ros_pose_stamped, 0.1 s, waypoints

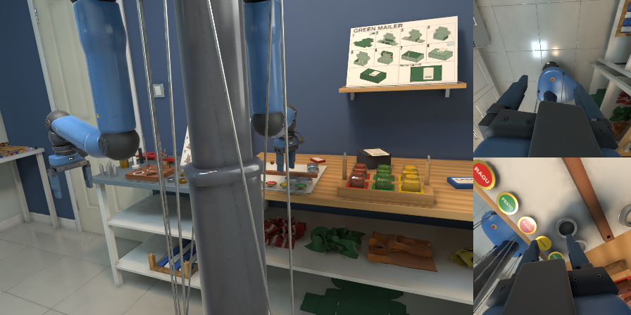R 337 -411 884, 4 3 -100, 32 -95 -2, 56. L 345 376 945, 0 0 -100, 52 -86 0, 94. Base. Camera -803 215 1284, 91 -33 -26, -36 -93 -7
right_pose: {position: {x: 0.3372, y: -0.4115, z: 0.8841}, orientation: {x: -0.986, y: -0.162, z: -0.022, w: 0.013}}
right_gripper: {position: 0.0558}
left_pose: {position: {x: 0.3449, y: 0.3755, z: 0.9454}, orientation: {x: 0.964, y: 0.267, z: 0.000, w: 0.000}}
left_gripper: {position: 0.0940}
base: {forward: 0.0000, left: 0.0000, turn_left: 0.000}

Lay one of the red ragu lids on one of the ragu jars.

right_pose: {position: {x: 0.3388, y: -0.3489, z: 0.8619}, orientation: {x: -0.993, y: -0.121, z: -0.005, w: 0.001}}
left_pose: {position: {x: 0.3448, y: 0.3752, z: 0.9453}, orientation: {x: 0.964, y: 0.267, z: 0.000, w: 0.000}}
base: {forward: -0.0001, left: -0.0002, turn_left: 0.000}
